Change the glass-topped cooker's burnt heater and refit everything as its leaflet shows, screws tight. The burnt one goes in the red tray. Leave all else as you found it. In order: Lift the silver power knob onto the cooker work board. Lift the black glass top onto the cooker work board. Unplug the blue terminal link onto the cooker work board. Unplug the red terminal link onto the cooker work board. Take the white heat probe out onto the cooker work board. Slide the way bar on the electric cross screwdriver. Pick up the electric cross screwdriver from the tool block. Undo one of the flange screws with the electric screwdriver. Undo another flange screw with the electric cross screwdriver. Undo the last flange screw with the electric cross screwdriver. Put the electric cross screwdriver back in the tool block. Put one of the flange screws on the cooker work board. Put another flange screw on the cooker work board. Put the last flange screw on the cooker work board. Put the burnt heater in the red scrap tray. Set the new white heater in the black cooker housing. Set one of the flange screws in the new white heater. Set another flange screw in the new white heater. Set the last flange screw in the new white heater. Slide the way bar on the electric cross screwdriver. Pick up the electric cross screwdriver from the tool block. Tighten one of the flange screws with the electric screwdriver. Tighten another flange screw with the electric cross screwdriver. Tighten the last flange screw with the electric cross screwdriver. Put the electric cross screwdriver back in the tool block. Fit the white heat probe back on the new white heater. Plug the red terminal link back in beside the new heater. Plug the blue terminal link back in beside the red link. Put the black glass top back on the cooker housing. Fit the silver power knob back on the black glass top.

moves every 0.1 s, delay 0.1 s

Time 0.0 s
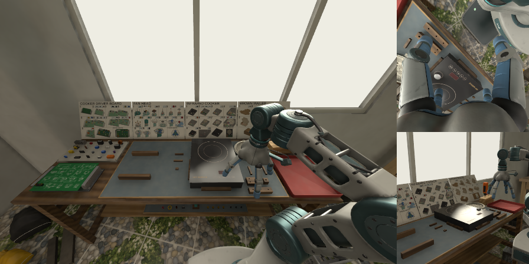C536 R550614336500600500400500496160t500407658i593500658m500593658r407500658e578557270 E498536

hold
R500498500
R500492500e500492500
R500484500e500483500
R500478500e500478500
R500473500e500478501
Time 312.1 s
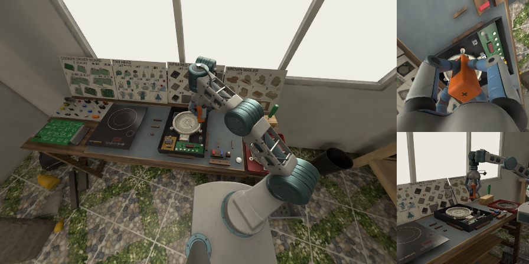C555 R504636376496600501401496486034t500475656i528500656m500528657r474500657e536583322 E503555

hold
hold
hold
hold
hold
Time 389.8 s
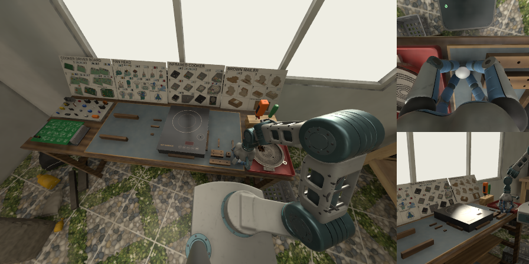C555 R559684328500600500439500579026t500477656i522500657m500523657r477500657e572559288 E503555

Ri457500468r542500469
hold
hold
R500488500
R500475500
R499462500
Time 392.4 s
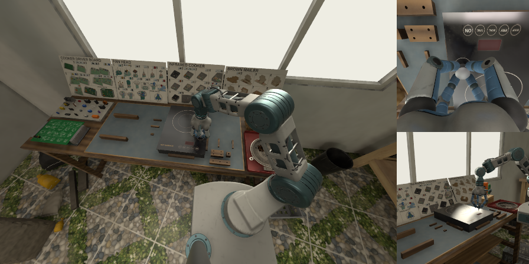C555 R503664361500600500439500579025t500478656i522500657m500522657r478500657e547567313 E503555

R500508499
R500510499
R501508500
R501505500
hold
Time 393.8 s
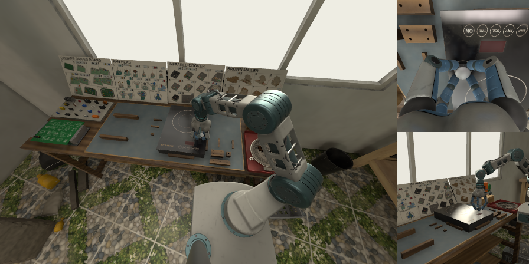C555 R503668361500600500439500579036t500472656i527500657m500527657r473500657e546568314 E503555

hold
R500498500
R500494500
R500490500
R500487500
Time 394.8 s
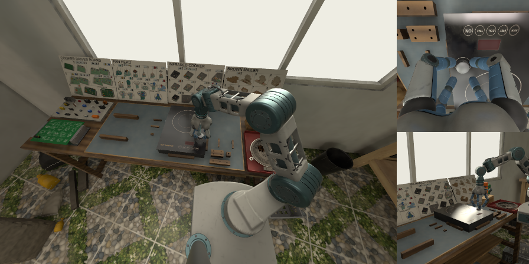C555 R503663360500600500439500579049t500466657i534500658m500534657r466500657e548566312 E503555

Rt500505500i494500500m500495500r505500500
Rt500511500i488500500m500489500r511500500
Rt500511500i488500500r511500500
Rt500512500i488500500m500489500r511500500
Rt500510500m500489500r511500500
Rt500505500i495500500m500494500r504500500
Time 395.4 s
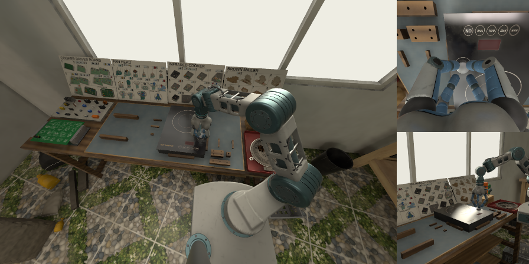C555 R503663361500600500439500579026t500478657i522500658m500523657r477500657e548566312 E503555

Rt500504500i495500500m500496500r505500500
Rt500502499i496500498m500497499r503500499
Rt500507496i489500494m500490495r511500495
Rt500502499i496500498m500497499r503500499
R500501500t500505498i491500496m500492496r508500496
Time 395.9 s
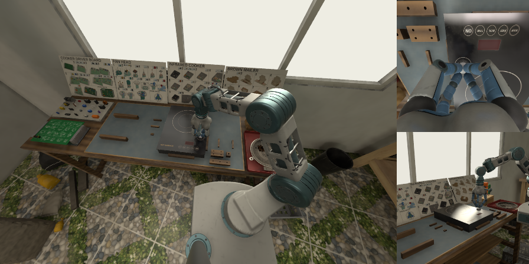C555 R503663361500600500439500579008t500487656i513500656m500514656r486500656e548566312 E503555

R500504500t500505498m500493496r507500496
R500507500t500500501i499500500m500501500r499500500
R500509500t500496502i505500502m500505502r495500502
R500509500t500499500i500500501m500500501r500500501
R500511500t500503498i494500497m500494497r507500497
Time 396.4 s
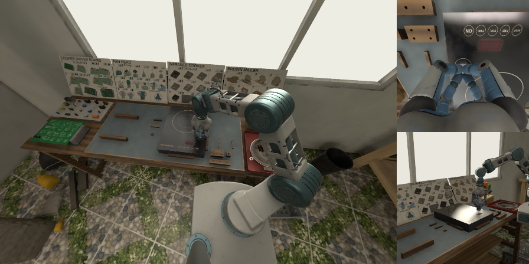C555 R503665361500600500439500579006t500488656i512500656m500513655r487500655e547567313 E503555

R500514500t500506497i489500494m500489494r512500494
Rt500508496i487500493m500487493r514500493
Rt500508496i486500492m500486492r514500492
Rt500510495i484500491m500484491r516500491
Ri483500490
Rt500510495m500484490r516500490
hold
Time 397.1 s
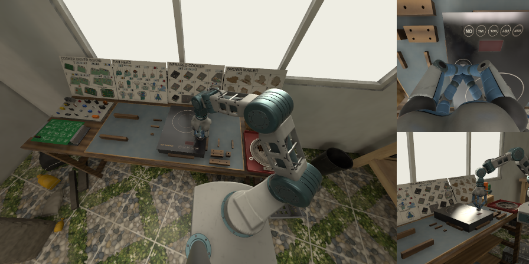C555 R503665361500600500439499579002t500490654i510500654m500510654r490500654e547567314 E503555

hold
R500503501t500507496i487500492m500487492r513500492
R500492500t500500499i497500498m500497498r503500498
R502477496t500481503i519500503m500518503r481500503
R506463489t500466503i535500503m500536503r465500503
R511461481t500469503i539500503m500538503r461500503
R514465476t500476501r473500501e520483471
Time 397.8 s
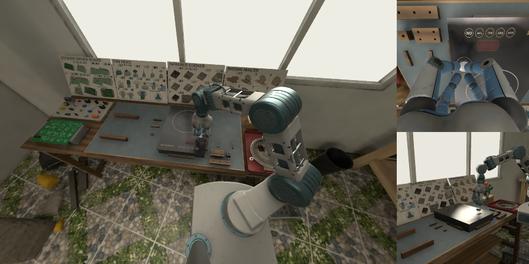C555 R504656358500600500439499579033t500472657i524500657m500525657r476500657e550563310 E503555

R515468473
R514471474
R511478480
R508485486
R504493493
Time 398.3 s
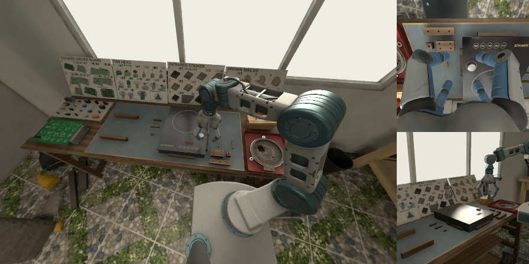C555 R511641346499600501439499579083t500449658i551500658m500551658r449500658e560555295 E503555

R501498498
R500500500
hold
hold
hold
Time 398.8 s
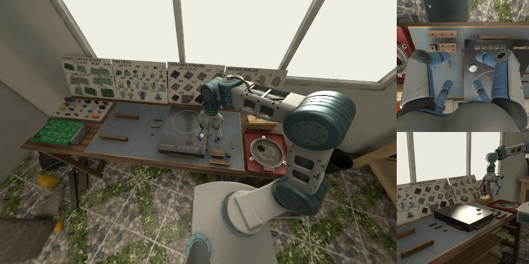C555 R512639344500600500439500579084t500449658i552500658m500551658r449500658e561554294 E503555

hold
hold
hold
hold
hold
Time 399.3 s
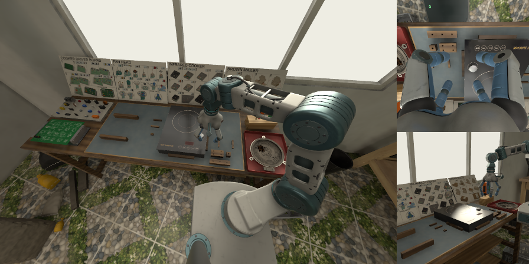C555 R512639344500600500439500579084t500449658i552500658m500551658r449500658e561554294 E503555

done
